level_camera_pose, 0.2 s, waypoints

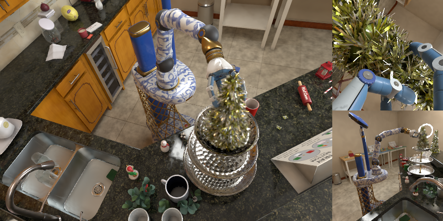R 136 564 426, 16 36 -92, 6 -93 -35, 65, tips 0 28 102, 42 20 151, -42 20 151. Base. Camera 1110, -9 81 58, 99 12 0
R534641357516536408506407465065t500500500i500500500m500500500 B500500500

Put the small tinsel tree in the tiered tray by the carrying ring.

R534645355516540410506408460050i489498499m511498499
